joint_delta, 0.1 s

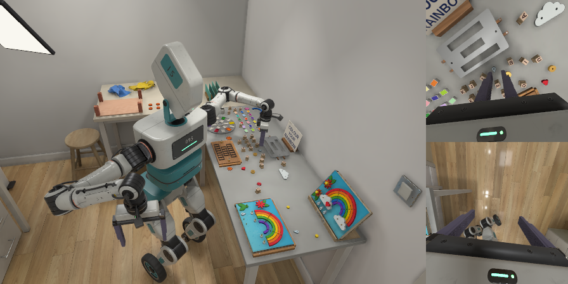R joints 142 83 -114 113 107 -114 72, 330 -420 233, 0 0 -100, -64 -77 0, 128. L joints 101 114 -95 117 -91 96 31, 242 534 77, 0 -1 -100, 47 -88 1, 26. Torso joints 302. Base. Camera 859 -707 1064, -51 63 -59, 77 64 2

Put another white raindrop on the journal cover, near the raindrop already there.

R500500500500500500500500 L487508480484487470489500 B500500500
